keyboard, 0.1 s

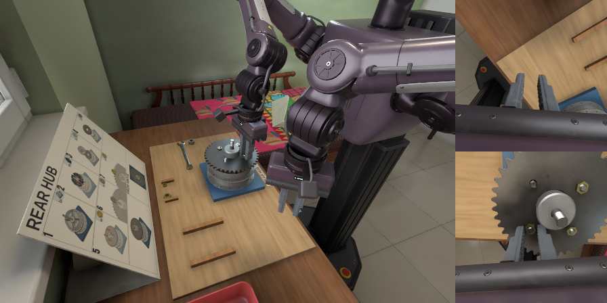R 65 421 537, 0 100 0, -46 0 89, 18. L 137 384 308, 0 100 0, -96 0 29, 19. Base. Camera 552, 1 61 79, 100 -2 0

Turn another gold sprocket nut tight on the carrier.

R> s1 e12 x12
